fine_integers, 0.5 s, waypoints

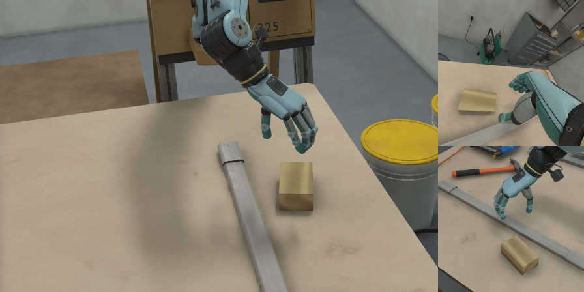R 874 -44 174, -5 2 -100, 61 79 -1, 67, tips 15 6 125, 21 88 125, 4 88 125, -12 89 122, -28 90 109. Camera 2052 -356 906, -84 13 -52, 18 98 -6
87448,-4402,17429,-9940,-29239,-84,6736,1504,558,12477,2102,8790,12544,400,8799,12530,-1243,8871,12164,-2755,9020,10888

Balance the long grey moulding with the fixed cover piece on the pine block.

98282,-13218,4913,-72,-30589,-161,6726,1516,533,12475,2099,8771,12565,402,8819,12532,-1245,8853,12164,-2800,9060,10895
